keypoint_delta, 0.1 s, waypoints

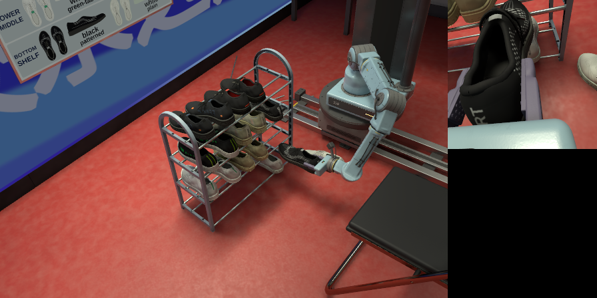R 276 1344 1373, -70 15 70, 70 -4 71, 53. Base. Camera 1593, -7 67 74, 99 10 0

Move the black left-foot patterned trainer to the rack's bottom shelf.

R496576479487487472459474474 B500500500
